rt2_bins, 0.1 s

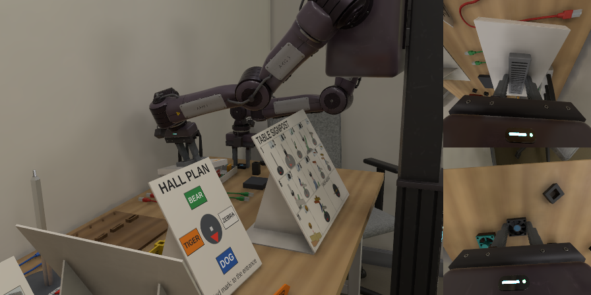R 537 -245 14, 0 0 -100, -100 -8 0, 39. L 562 70 112, -18 -31 -93, 98 -16 -14, 35. Base. Camera -179 1246 484, 46 -86 -24, -88 -47 -3

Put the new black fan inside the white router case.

0 127 128 133 128 128 128 255 128 128 128 128 128 128 255 128 128 128
